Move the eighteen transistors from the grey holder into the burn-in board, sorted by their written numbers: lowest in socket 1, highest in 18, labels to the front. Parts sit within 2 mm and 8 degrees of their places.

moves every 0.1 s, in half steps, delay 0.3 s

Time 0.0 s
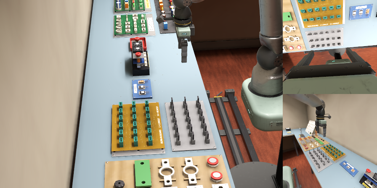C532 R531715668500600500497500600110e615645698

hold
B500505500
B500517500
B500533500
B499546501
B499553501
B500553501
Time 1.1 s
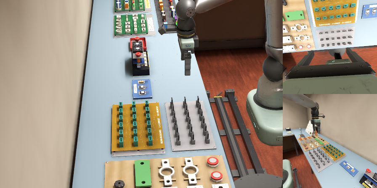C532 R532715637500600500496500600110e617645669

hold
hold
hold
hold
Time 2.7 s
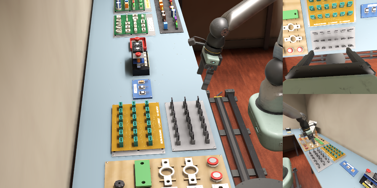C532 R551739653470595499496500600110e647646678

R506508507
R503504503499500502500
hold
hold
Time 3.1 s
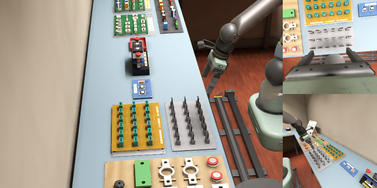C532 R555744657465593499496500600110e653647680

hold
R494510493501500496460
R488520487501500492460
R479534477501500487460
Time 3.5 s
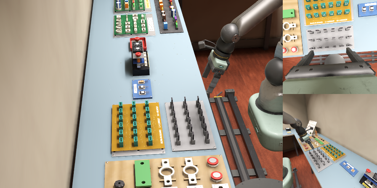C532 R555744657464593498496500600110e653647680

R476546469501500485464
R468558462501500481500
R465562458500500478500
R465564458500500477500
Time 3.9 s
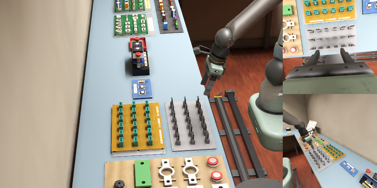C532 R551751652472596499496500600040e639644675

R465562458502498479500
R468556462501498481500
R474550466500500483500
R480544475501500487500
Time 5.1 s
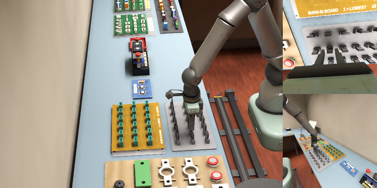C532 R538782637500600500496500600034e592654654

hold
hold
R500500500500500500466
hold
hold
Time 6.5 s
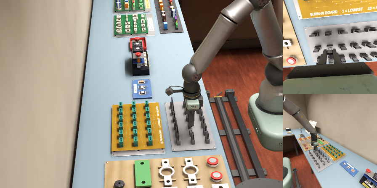C532 R538774636500600500496500600019e598651657

R423490483
R407496479
R402500477
R399502478
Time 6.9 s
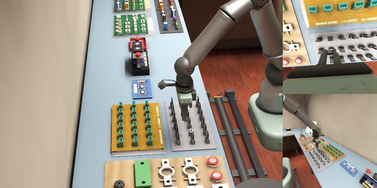C532 R526769634500600500496500600019e593653655

R397502477
R398500476
R400500476
R400500476
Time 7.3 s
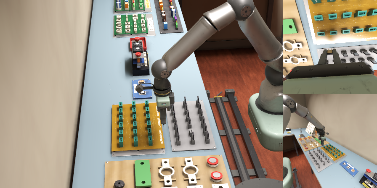C532 R507769630501600500495500600019e581660652

R399502478
R407506479
R421508482
R441512486
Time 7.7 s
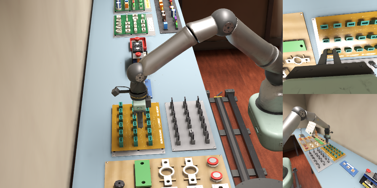C532 R482769624501600500496500600019e562677647

R461516491
R478514496
R490512498
R496508499
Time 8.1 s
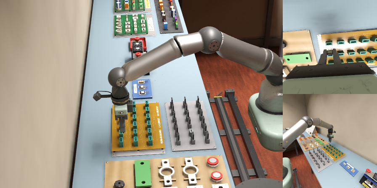C532 R468771621501600500496500600019e552691645

hold
hold
R502500501
hold
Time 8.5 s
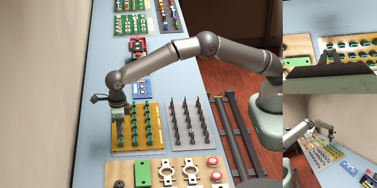C532 R467773620500600500496500600019e551693645

hold
R501510498
R501520498
R500524500
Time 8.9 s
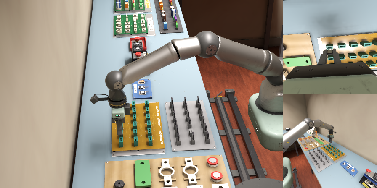C532 R467773621500600500496500600019e551693645

R500522500
R500520500
R500516500
R500512500
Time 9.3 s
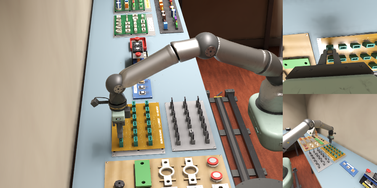C532 R467778620500600500496500600019e550694644

R500508500
hold
hold
hold
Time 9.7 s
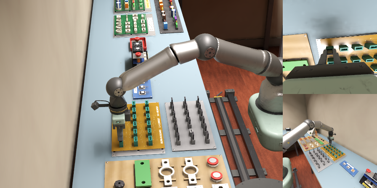C532 R467781620500600500496500600019e550696644

R500500500500500500515
hold
hold
hold
R500492500
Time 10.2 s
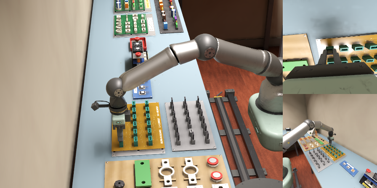C532 R467781620500600500496500600034e550696644

R500474500
R504466501
R509472505
R521482517
R539490532
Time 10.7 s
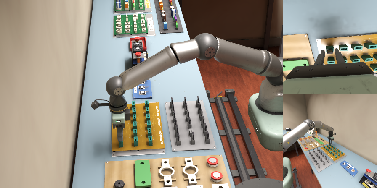C532 R467777620500600500496500600034e551694644

R557494546
R570498557
R577500562
R579500563
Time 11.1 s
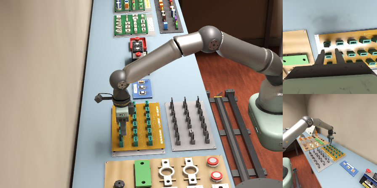C532 R474774625500600500495500600034e557683648

R579500563
R579498563
R579500561
R579500563
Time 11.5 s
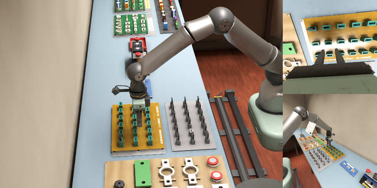C532 R490774639500600500495500600034e569668655

R577500562
R577500562
R579498563
R579498563
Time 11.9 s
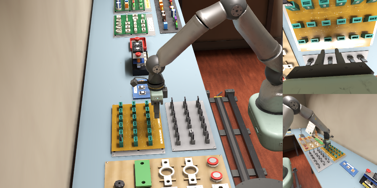C532 R508774653500600500496500600034e580659662

R574502559
R565508553
R552514542
R538522530
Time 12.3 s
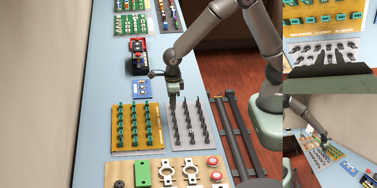C532 R525774666500600500495500600034e592652667

R521526517
R510528508
R503524503
R502520501
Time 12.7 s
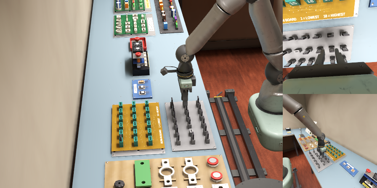C532 R535778675500600500496500600034e595651670

R500514500
R500508500
hold
hold
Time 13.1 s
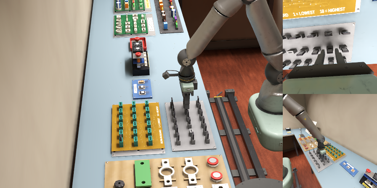C532 R536782675500600500496500600034e591652670

hold
R500500500500500500466
hold
hold
hold
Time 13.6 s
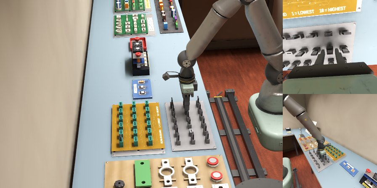C532 R536783675500600500496500600034e591653670

R500492500
R500478500
R500462500
R500450500
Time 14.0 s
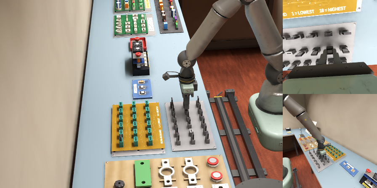C532 R536783675500600500496500600019e592652670

R493448495
R481458488
R462472477
R442486467
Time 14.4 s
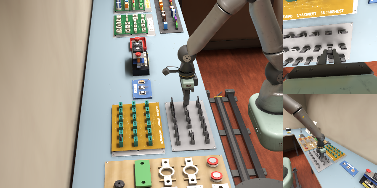C532 R536776675500600500495500600019e597650670

R427494457
R419498449
R415500448e440530472
R415502448
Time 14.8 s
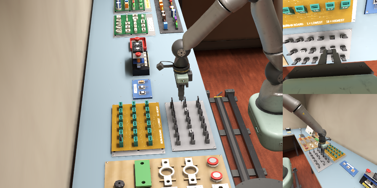C532 R526769670500600500496500600019e593652668

R415502448
R414500450
R413500449
R413500447
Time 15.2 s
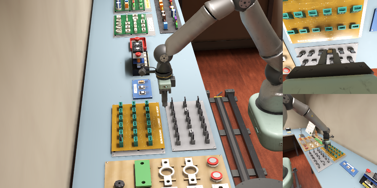C532 R508769658501600500496500600019e580659662

R415502448
R415502448
R420502452
R427506457
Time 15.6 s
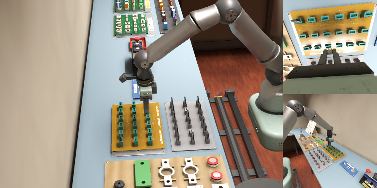C532 R488768646501600500496500600019e566670656

R440510466
R458516475
R476516484
R488514493
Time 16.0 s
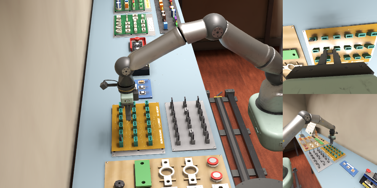C532 R472770636501600500496500600019e555684652

R494510498
R500506500
hold
hold
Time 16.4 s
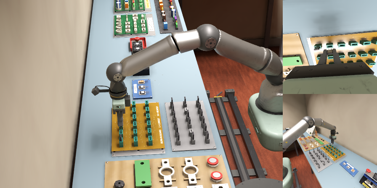C532 R467773633500600500496500600019e552689651

R500500500
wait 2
R498510499
R498518499
R500524500
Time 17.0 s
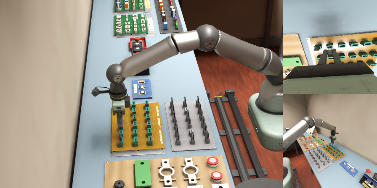C532 R467773633500600500496500600019e552689650

R500524500
R500520500
R500514500
R500510500
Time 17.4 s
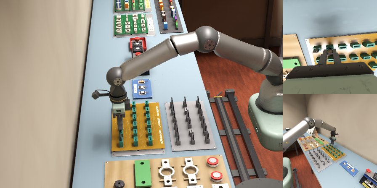C532 R467778633500600500496500600019e551691650

R500508500
hold
R500500500
hold
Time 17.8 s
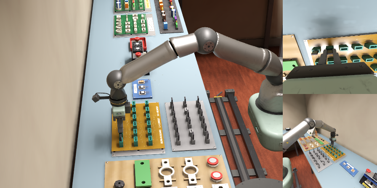C532 R467781633500600500496500600019e550692650

hold
R500500500500500500515
hold
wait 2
R500490500
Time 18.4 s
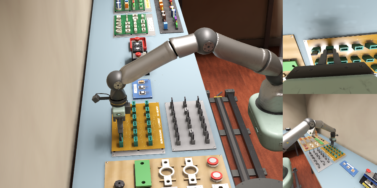C532 R467781633500600500496500600033e550692650

R500474500
R503468499
R509472499
R527482497
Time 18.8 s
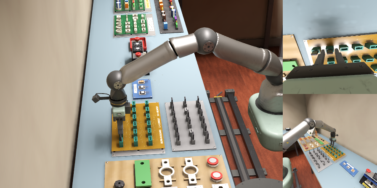C532 R467779633500600500496500600034e551691650

R549492495
R572496491
R589498492
R596500490
